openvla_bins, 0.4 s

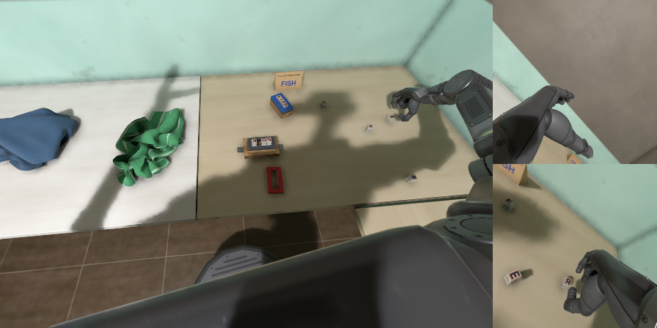R 555 -188 750, -1 51 86, -8 -86 51, 19, tips 17 23 106, 17 71 107, 7 43 74, -10 40 66, -21 39 60. L -358 -158 213, 79 -56 25, 62 73 -31, 96, tips 15 12 123, 21 -106 124, 4 -106 125, -13 -107 122, -28 -104 102. Base. Head -14 57. Camera 1385, 1 -52 -86

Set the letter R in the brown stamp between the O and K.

127 130 135 128 128 128 48 128 129 128 128 127 128 128 128 128 128 128 128 128 128 128 128 128 128 128 128 128 255 128 128 128 128 128 128 128 128 128 128 128 128 128 128 128 128 128 128 128 128
